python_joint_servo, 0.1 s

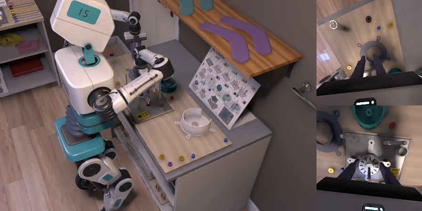R joints 106 -4 -108 91 -73 71 -88, 370 84 889, 0 0 -100, -4 -100 0, 81. L joints 117 61 -116 103 -78 85 -63, 448 330 945, 0 0 -100, 98 -21 0, 31. Torso joints 333. Base. Camera -227 -1247 2142, 34 64 -69, 89 -46 0
right.servo_j([1.858, -0.063, -1.886, 1.591, -1.276, 1.243, -1.543])
right.gripper.move(0.081)
left.servo_j([2.038, 1.063, -2.018, 1.803, -1.365, 1.490, -1.099])
left.gripper.move(0.031)
torso.move(0.333)
base.move(0.000, 0.000, 0.000)

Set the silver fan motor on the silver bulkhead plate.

right.servo_j([1.855, -0.063, -1.887, 1.592, -1.279, 1.241, -1.540])
right.gripper.move(0.071)
left.servo_j([2.038, 1.065, -2.018, 1.806, -1.366, 1.490, -1.097])
